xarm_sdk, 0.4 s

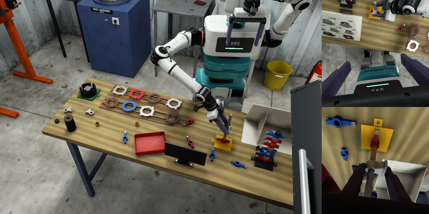R 509 -41 123, 18 58 -80, -96 29 0, 49. L 305 -13 534, 0 0 -100, 0 -100 0, 128. Base. Camera 1437 -371 1186, -71 -3 -70, -4 100 0
right.set_servo_cartesian([509.5, -41.3, 123.2, -179.8, 37.0, -106.5])
right.set_gripper_position(324)
left.set_servo_cartesian([305.0, -13.2, 533.6, 179.9, 0.0, 0.1])
left.set_gripper_position(850)
base.move(0.0, 0.0, 0.0)

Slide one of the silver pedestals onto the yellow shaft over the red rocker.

right.set_servo_cartesian([509.2, -40.9, 65.1, -179.6, 37.0, -106.5])
right.set_gripper_position(257)
